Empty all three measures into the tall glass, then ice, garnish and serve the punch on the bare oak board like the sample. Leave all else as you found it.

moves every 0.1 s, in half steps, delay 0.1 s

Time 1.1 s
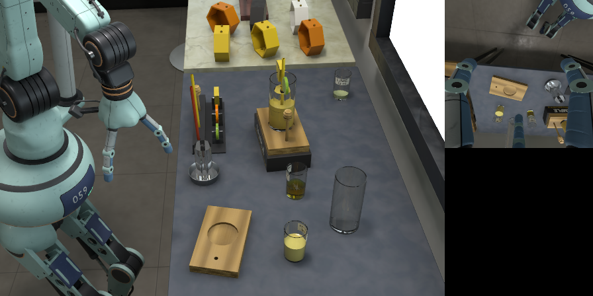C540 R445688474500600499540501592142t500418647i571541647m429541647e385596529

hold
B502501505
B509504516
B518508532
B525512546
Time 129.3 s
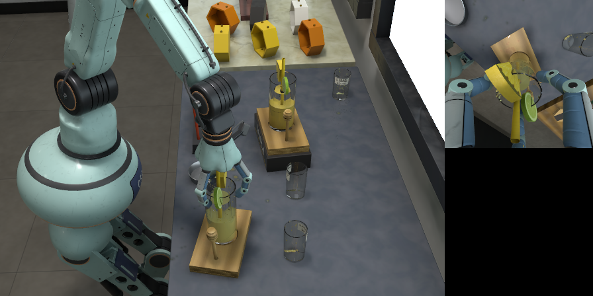C540 R492711467500600500536500407064t500460646i535520646m465520646e442603520

R500502500
R498502501
R498504501t500509498i488494497m511493497
Rt500503499i496498499m504498499
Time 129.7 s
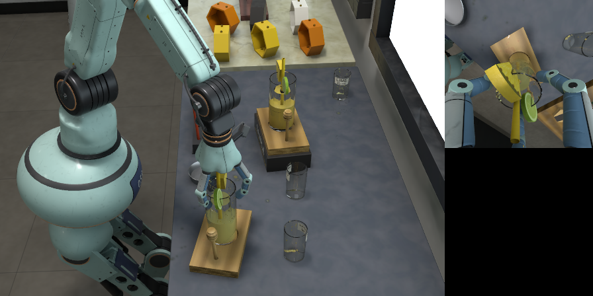C540 R492712467500600500536500407064t500460646i535520646m466520646e443603519

Rt500499500i501501500m499500500
Rt500497500i503501500m497502500
Rt500495500i504502500m496502500
Rt500493500i505504500m493504500
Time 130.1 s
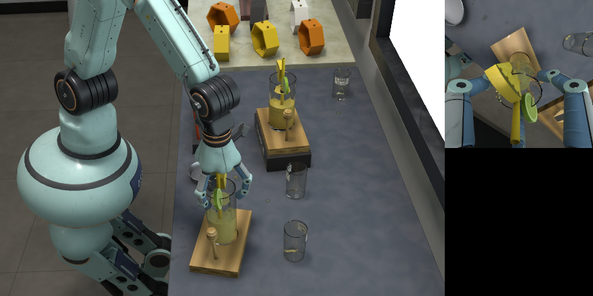C540 R492712467500600500536500407068t500458646i537521646m464521646e443603519

Ri504503500m495503500
Ri502502500
Rt500499500m499500500
R502492499
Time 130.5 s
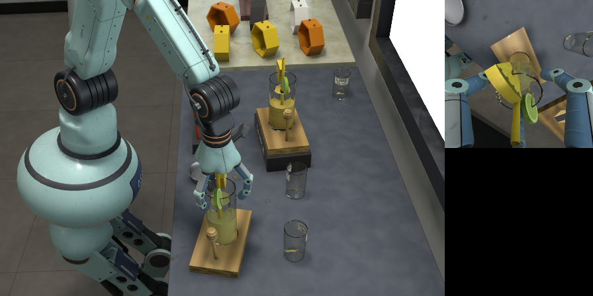C540 R492712467500600500536500407080t500452646i542524646m459524646e443603519

R502482499t500494500i505503500m495503500
R500468500t500493500i506504500m494503500
R498454501m495503500
R500438500
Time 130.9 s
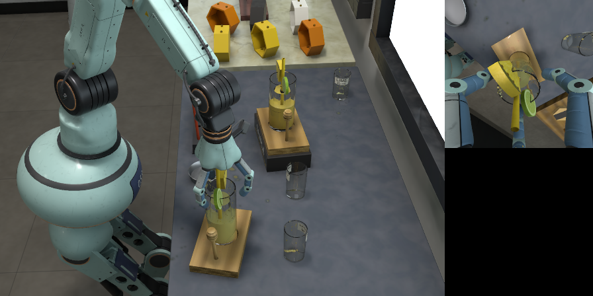C540 R492708467500600500536500407088t500447646i545526646m455526646e442602520

R502428499
R500422500
R497422503t500495500i505503500m495503500
R487430513t500483500i515508500m485509500
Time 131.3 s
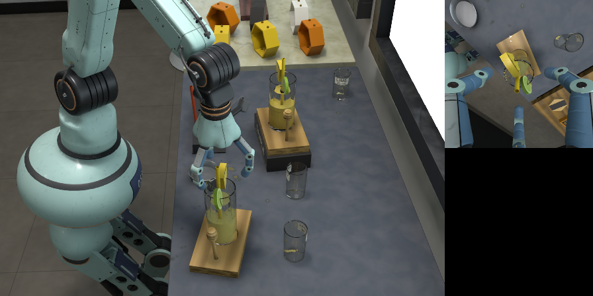C540 R492693467500600500536500407093t500445646i547527646m453527646e437600525

R476440523t500482500i517509500m483510500
R461456534t500487500
R449470544t500494500
R446478547
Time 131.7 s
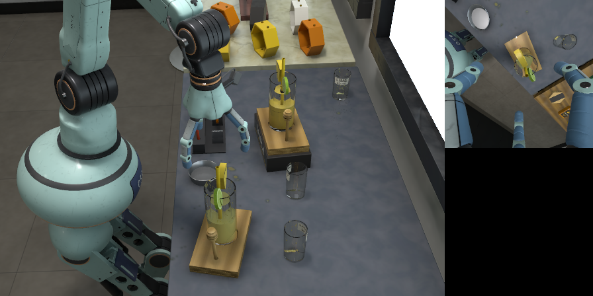C540 R487680472500600500536500407129t500427646i563536647m437536647e429597532

R452484541
R466490530
R478494518
R490496508
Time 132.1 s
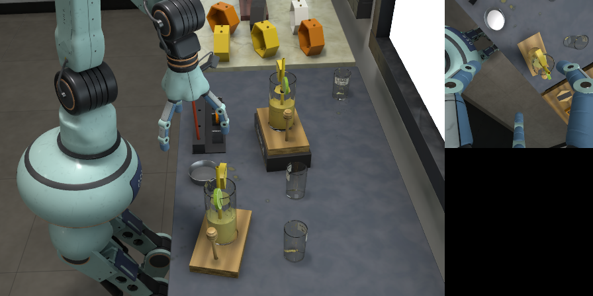C540 R476676481500600500536500407133t500425646i565537646m435537647e420595542

R499498503
hold
hold
hold
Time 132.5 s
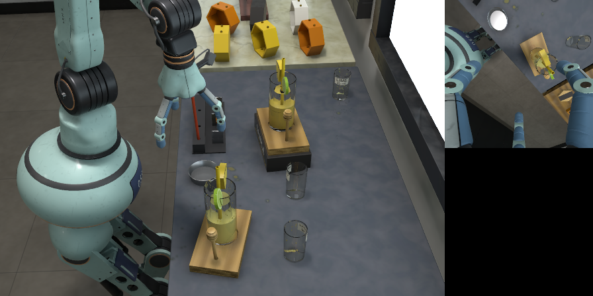C540 R475676482500600500536500407133t500425646i565537646m435537647e419595544

hold
hold
hold
hold
